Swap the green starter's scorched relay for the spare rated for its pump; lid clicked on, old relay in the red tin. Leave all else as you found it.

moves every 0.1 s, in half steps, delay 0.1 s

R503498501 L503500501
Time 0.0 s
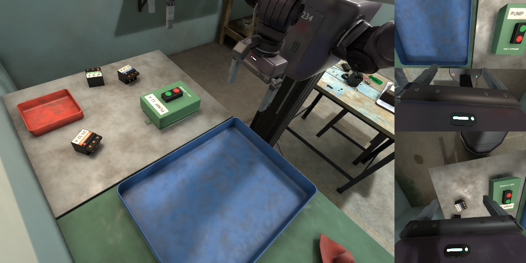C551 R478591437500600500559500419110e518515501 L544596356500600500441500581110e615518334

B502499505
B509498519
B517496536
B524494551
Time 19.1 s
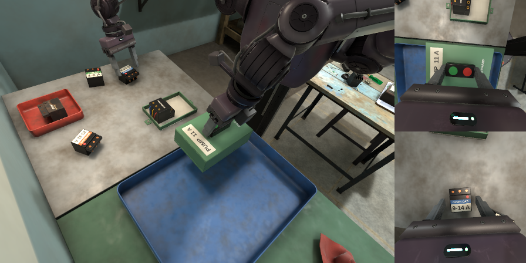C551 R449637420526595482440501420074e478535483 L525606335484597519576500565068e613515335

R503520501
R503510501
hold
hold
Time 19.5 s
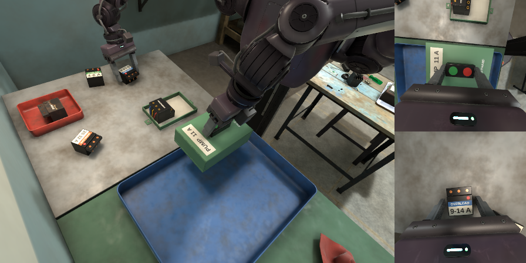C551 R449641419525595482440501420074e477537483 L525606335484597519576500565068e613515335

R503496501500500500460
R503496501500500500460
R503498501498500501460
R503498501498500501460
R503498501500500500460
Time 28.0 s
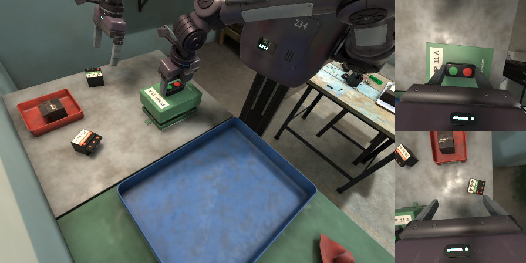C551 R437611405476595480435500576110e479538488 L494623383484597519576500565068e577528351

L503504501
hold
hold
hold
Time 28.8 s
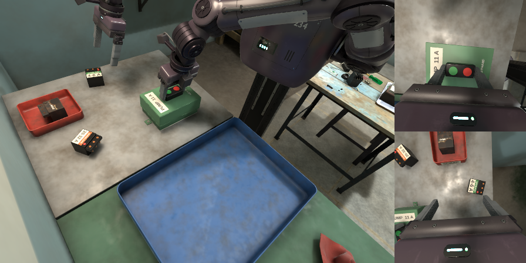C551 R437612405476595480435500576110e479538488 L494626383484597519576500565068e576529350

L504508500
L504508500
L502508499
L502512499
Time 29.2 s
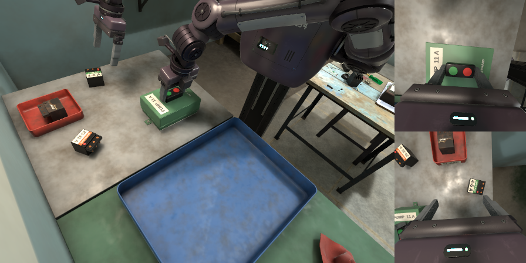C551 R437611405476595480435500576110e479538488 L494627383484597519576500565068e575530350

L502516499
L504522499
L504524499
hold
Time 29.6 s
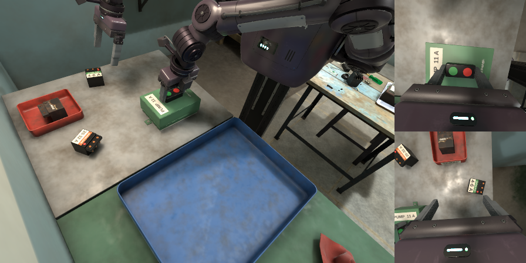C551 R437611405476595480435500576110e479538488 L494628383484597519576500565068e575531350

hold
hold
L502498499500500500500
hold
hold
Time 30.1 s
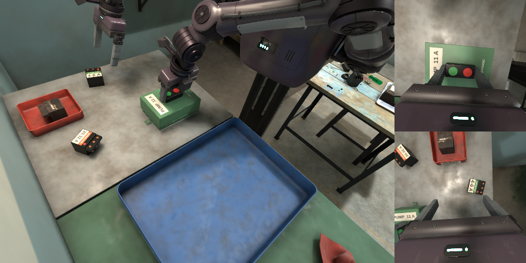C551 R436612405476595480435500576110e479538488 L494628383484597519576500565068e575531349

hold
L504496500
hold
hold
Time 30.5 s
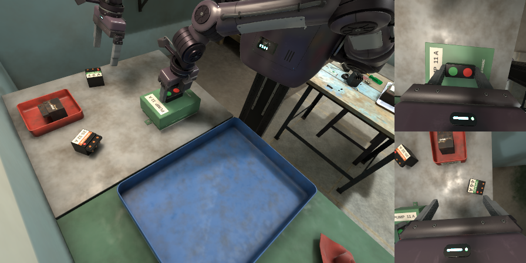C551 R436612405476595480435500576110e479538488 L494628383484597519576500565068e575531349

hold
L503498501500500500521
hold
hold
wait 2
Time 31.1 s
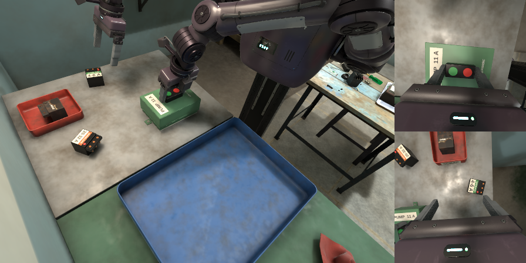C551 R437611405476595480435500576110e479538488 L494628383484597519576500565084e575531349

hold
L504498500
L504484500
L504466499498500501521
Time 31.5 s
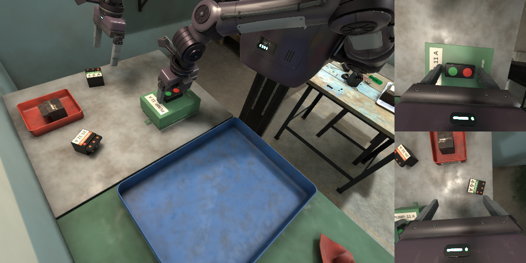C551 R437612405476595480435500576110e479538488 L494627383484597519576500565089e575531349

L506440493
L511418485
L525426460
L541448435e550470479
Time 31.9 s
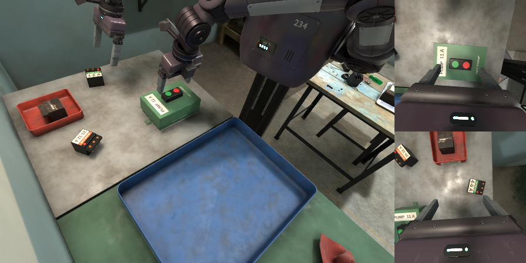C551 R437611405476595480435500576110e479538488 L496612379483597518576501565108e583523348

L546468424e550478474
L544480430e542486475
L535490446
L525494465
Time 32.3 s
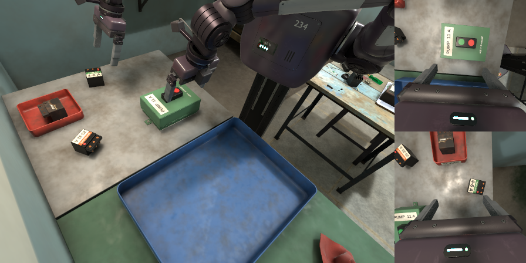C551 R437611405476595480435500576110e479539488 L505607364483597519576501565110e594519342

L514496482
hold
hold
hold
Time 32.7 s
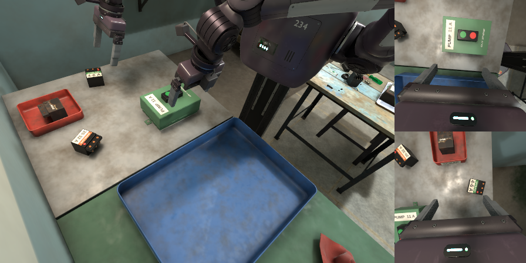C551 R437611405476595480435500576110e479539488 L506607361484597519576500565110e595518341

hold
hold
hold
hold
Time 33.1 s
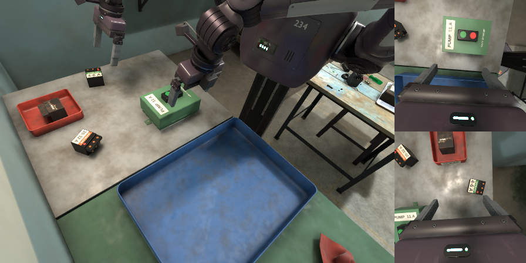C551 R437611405476595480435500576110e479539488 L506607361484597519576500565110e595518342

hold
hold
hold
hold
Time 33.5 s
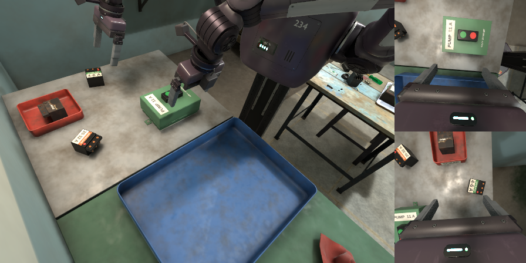C551 R437611405476595480435500576110e479539488 L506607361484597519576500565110e595518342

done
